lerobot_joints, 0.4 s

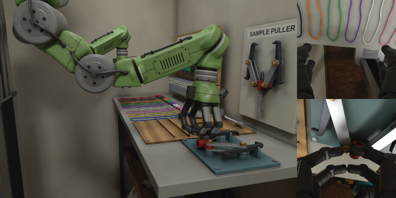R joints 13 2 33 76 101 165 167, 462 -302 45, -14 -3 -99, 22 -98 0, 7, tips 18 -11 131, 18 12 131, -18 8 129, -18 -7 129. L joints 27 -32 79 69 65 -154 129, 393 355 119, 0 0 -100, 0 -100 0, 126, tips 18 74 147, 18 -74 147, -18 -74 147, -18 74 147. Torso joints 788. Base. Camera 153 -828 259, 30 94 -18, 95 -31 -1
{"right_j1.pos": 13.2, "right_j2.pos": 1.6, "right_j3.pos": 32.9, "right_j4.pos": 76.4, "right_j5.pos": 100.7, "right_j6.pos": 165.0, "right_j7.pos": 167.3, "right_grip.pos": 6, "right_thumb_x.pos": 18.3, "right_thumb_y.pos": -11.5, "right_thumb_z.pos": 130.6, "right_index_x.pos": 18.4, "right_index_y.pos": 12.0, "right_index_z.pos": 130.8, "right_middle_x.pos": -18.4, "right_middle_y.pos": 8.0, "right_middle_z.pos": 129.1, "right_ring_x.pos": -18.4, "right_ring_y.pos": -7.4, "right_ring_z.pos": 129.2, "left_j1.pos": 26.8, "left_j2.pos": -32.1, "left_j3.pos": 78.5, "left_j4.pos": 68.7, "left_j5.pos": 65.4, "left_j6.pos": -154.3, "left_j7.pos": 128.7, "left_grip.pos": 100, "left_thumb_x.pos": 18.4, "left_thumb_y.pos": 74.0, "left_thumb_z.pos": 146.6, "left_index_x.pos": 18.4, "left_index_y.pos": -74.1, "left_index_z.pos": 146.5, "left_middle_x.pos": -18.4, "left_middle_y.pos": -74.1, "left_middle_z.pos": 146.5, "left_ring_x.pos": -18.4, "left_ring_y.pos": 74.1, "left_ring_z.pos": 146.5, "t1.pos": 787.7, "forward.pos": 0.0, "left.pos": 0.0, "turn_left.pos": 0.0}

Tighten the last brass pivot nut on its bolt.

{"right_j1.pos": 12.1, "right_j2.pos": -0.6, "right_j3.pos": 35.0, "right_j4.pos": 76.3, "right_j5.pos": 106.4, "right_j6.pos": 154.8, "right_j7.pos": 143.9, "right_grip.pos": 9, "right_thumb_x.pos": 18.3, "right_thumb_y.pos": -13.0, "right_thumb_z.pos": 130.5, "right_index_x.pos": 18.4, "right_index_y.pos": 14.5, "right_index_z.pos": 130.7, "right_middle_x.pos": -18.4, "right_middle_y.pos": 10.6, "right_middle_z.pos": 129.1, "right_ring_x.pos": -18.4, "right_ring_y.pos": -9.9, "right_ring_z.pos": 129.2, "left_j1.pos": 26.8, "left_j2.pos": -32.1, "left_j3.pos": 78.6, "left_j4.pos": 68.7, "left_j5.pos": 65.5, "left_j6.pos": -154.3, "left_j7.pos": 128.7, "left_grip.pos": 100, "left_thumb_x.pos": 18.4, "left_thumb_y.pos": 74.0, "left_thumb_z.pos": 146.6, "left_index_x.pos": 18.4, "left_index_y.pos": -74.1, "left_index_z.pos": 146.5, "left_middle_x.pos": -18.4, "left_middle_y.pos": -74.1, "left_middle_z.pos": 146.5, "left_ring_x.pos": -18.4, "left_ring_y.pos": 74.1, "left_ring_z.pos": 146.5, "t1.pos": 787.5, "forward.pos": 0.0, "left.pos": 0.0, "turn_left.pos": 0.0}
